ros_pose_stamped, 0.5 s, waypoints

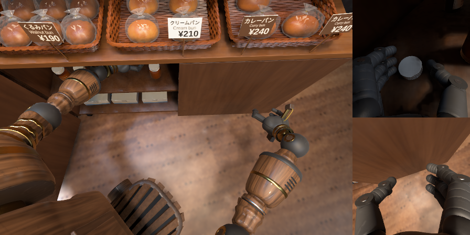R 747 -18 503, 47 49 -73, 59 -80 -15, 57, tips 0 -38 145, 23 36 147, 0 37 147, -23 37 146. L 561 614 412, 93 -1 -37, -13 -94 -31, 56, tips 0 38 144, 23 -35 146, 0 -35 146, -23 -37 147. Camera 311 55 1254, 19 21 -96, 74 -68 0
right_pose: {position: {x: 0.7473, y: -0.0184, z: 0.5032}, orientation: {x: -0.892, y: -0.265, z: -0.318, w: 0.180}}
right_gripper: {position: 0.0575}
right_thumb: {thumb_x: 0.0000, thumb_y: -0.0385, thumb_z: 0.1446}
right_index: {index_x: 0.0230, index_y: 0.0364, index_z: 0.1468}
right_middle: {middle_x: 0.0000, middle_y: 0.0367, middle_z: 0.1467}
right_ring: {ring_x: -0.0230, ring_y: 0.0365, ring_z: 0.1463}
left_pose: {position: {x: 0.5614, y: 0.6139, z: 0.4124}, orientation: {x: -0.816, y: 0.145, z: -0.551, w: 0.093}}
left_gripper: {position: 0.0559}
left_thumb: {thumb_x: 0.0000, thumb_y: 0.0381, thumb_z: 0.1445}
left_index: {index_x: 0.0230, index_y: -0.0355, index_z: 0.1463}
left_middle: {middle_x: 0.0000, middle_y: -0.0355, middle_z: 0.1465}
left_ring: {ring_x: -0.0230, ring_y: -0.0367, ring_z: 0.1470}

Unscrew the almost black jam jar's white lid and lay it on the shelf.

right_pose: {position: {x: 0.7477, y: -0.0183, z: 0.5032}, orientation: {x: -0.892, y: -0.265, z: -0.318, w: 0.179}}
right_gripper: {position: 0.0567}
right_thumb: {thumb_x: 0.0000, thumb_y: -0.0380, thumb_z: 0.1446}
right_index: {index_x: 0.0230, index_y: 0.0370, index_z: 0.1464}
right_middle: {middle_x: 0.0000, middle_y: 0.0362, middle_z: 0.1467}
right_ring: {ring_x: -0.0230, ring_y: 0.0371, ring_z: 0.1465}
left_pose: {position: {x: 0.5197, y: 0.6028, z: 0.4315}, orientation: {x: -0.814, y: 0.156, z: -0.552, w: 0.088}}
left_gripper: {position: 0.0578}
left_thumb: {thumb_x: 0.0000, thumb_y: 0.0388, thumb_z: 0.1447}
left_middle: {middle_x: 0.0000, middle_y: -0.0361, middle_z: 0.1465}
left_ring: {ring_x: -0.0230, ring_y: -0.0371, ring_z: 0.1470}
